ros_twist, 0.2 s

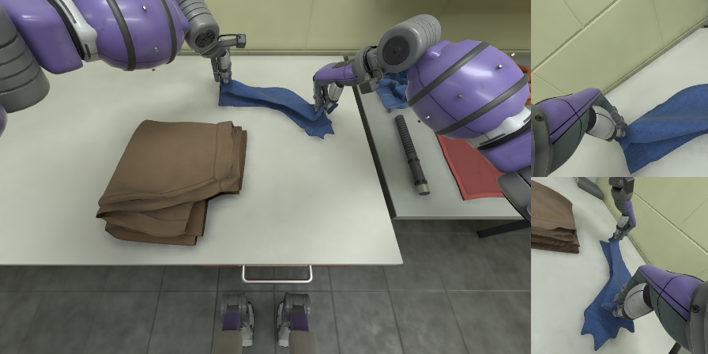R 573 -144 865, 0 1 -100, 71 71 0, 0, tips 13 39 125, 22 50 126, 2 50 125, -13 46 122. L 695 115 859, 0 0 -100, -100 0 0, 0, tips 14 -44 125, 22 -53 126, 1 -51 126, -12 -47 122. Base. Head 0 62. Camera 163 1 1252, 47 0 -88, 0 -100 0

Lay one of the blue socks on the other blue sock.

right_twist: {linear: {x: -0.025, y: -0.010, z: -0.055}, angular: {x: 0.00, y: 0.00, z: 0.00}}
right_gripper: {position: 0.000}
right_thumb: {thumb_x: 0.000, thumb_y: 0.000, thumb_z: 0.000}
right_index: {index_x: 0.000, index_y: 0.000, index_z: 0.000}
right_middle: {middle_x: 0.000, middle_y: 0.000, middle_z: 0.000}
right_ring: {ring_x: 0.000, ring_y: 0.000, ring_z: 0.000}
left_twist: {linear: {x: -0.017, y: 0.015, z: -0.054}, angular: {x: 0.04, y: -0.01, z: 0.04}}
left_gripper: {position: 0.000}
left_thumb: {thumb_x: 0.000, thumb_y: 0.000, thumb_z: 0.000}
left_index: {index_x: 0.000, index_y: 0.000, index_z: 0.000}
left_middle: {middle_x: 0.000, middle_y: 0.000, middle_z: 0.000}
left_ring: {ring_x: 0.000, ring_y: 0.000, ring_z: 0.000}
cmd_vel: {linear: {x: 0.000, y: 0.000}, angular: {z: 0.00}}
head: {pan: 0.00, tilt: 0.00}
